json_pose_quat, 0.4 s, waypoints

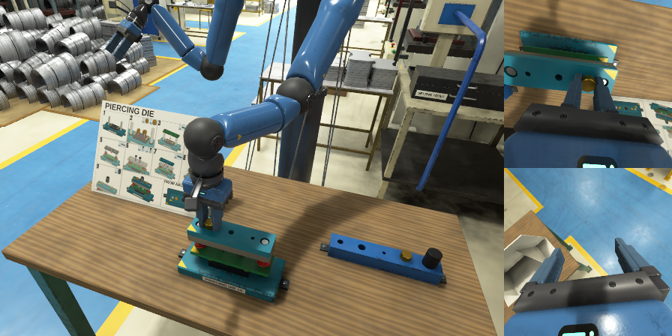R 403 -530 353, 70 -16 -69, -23 -97 0, 94. L 638 226 149, 0 0 -100, 33 -95 0, 25. Base. Camera 960 608 650, -63 -52 -57, -65 76 3
{"right": {"position": [0.403, -0.530, 0.353], "rotation": [0.044, 0.915, -0.105, 0.388], "gripper": 0.094}, "left": {"position": [0.638, 0.226, 0.149], "rotation": [0.001, -0.986, -0.165, 0.000], "gripper": 0.025}, "base": [0.000, 0.000, 0.000]}

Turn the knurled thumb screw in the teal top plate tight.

{"left": {"position": [0.638, 0.225, 0.150], "rotation": [0.003, -0.981, -0.195, 0.002], "gripper": 0.040}}
